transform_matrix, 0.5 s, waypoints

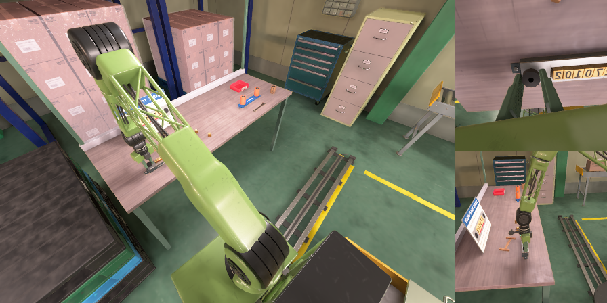R 819 97 43, 0 0 -100, 31 -95 0, 30. Base. Camera 2 145 886, 53 -42 -73, -62 -78 0
matrix: 0.952 0.305 0.000 0.819 0.305 -0.952 0.000 0.097 0.000 0.000 -1.000 0.043; gripper: 0.030
base: 0.000 0.000 0.000

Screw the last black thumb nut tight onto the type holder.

matrix: 0.957 0.290 0.000 0.819 0.290 -0.957 0.000 0.097 0.000 0.000 -1.000 0.042; gripper: 0.045
